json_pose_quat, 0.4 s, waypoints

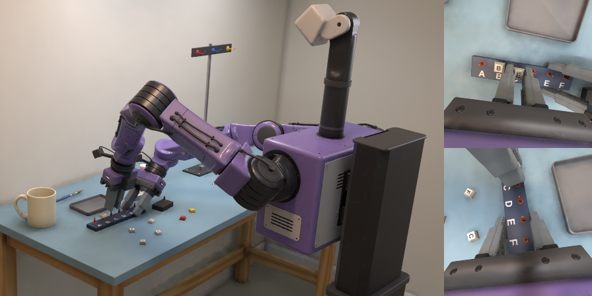R 605 162 18, -7 70 -71, 99 10 0, 40. L 602 234 53, 26 2 -96, 10 -100 0, 17. Camera -756 1281 768, 64 -71 -29, -72 -69 8
{"right": {"position": [0.605, 0.162, 0.018], "rotation": [0.284, -0.618, -0.687, -0.257], "gripper": 0.040}, "left": {"position": [0.602, 0.234, 0.053], "rotation": [0.006, -0.990, -0.049, -0.132], "gripper": 0.017}}

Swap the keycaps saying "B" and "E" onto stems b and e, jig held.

{"right": {"gripper": 0.000}, "left": {"position": [0.603, 0.234, 0.054], "rotation": [0.006, -0.990, -0.049, -0.131], "gripper": 0.000}}
